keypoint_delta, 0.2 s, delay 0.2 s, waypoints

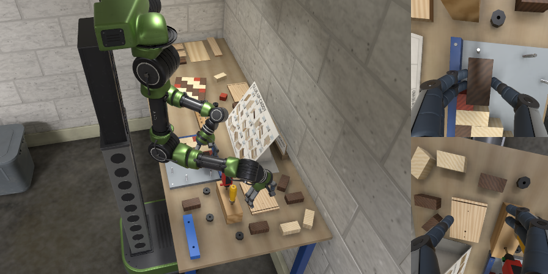R 234 1200 880, 8 100 1, -86 7 -50, 93, tips 0 -56 145, 12 55 147, -12 54 146. L 7 1259 1158, 6 97 -23, -97 0 -23, 34, tips 0 26 145, 12 -26 146, -12 -26 146. Base. Camera 1345, 0 69 72, 100 0 0

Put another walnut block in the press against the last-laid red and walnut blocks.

R506544449502508470469495524t500499500i500501500m500501500 L500500500515500503485500496t500488497i500511497m500512497 B499500500
